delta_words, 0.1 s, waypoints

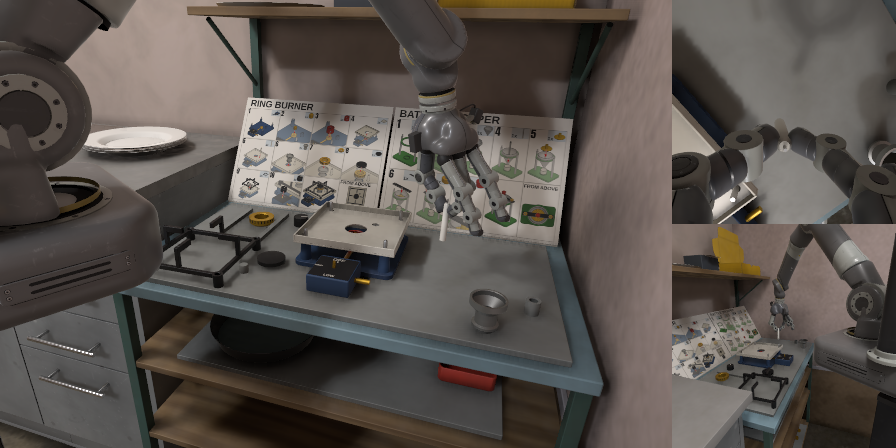R 208 291 786, 21 98 6, 53 -6 -85, 5, tips 0 -15 175, 30 98 175, 0 13 178, -30 94 176. Base. Camera 1231, 1 39 92, 100 -2 0

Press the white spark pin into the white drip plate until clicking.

R left 21 up 6 away 21 ccw 5 tipleft 1 close 5t500522489i500499500m500464480r500500499 B500500500
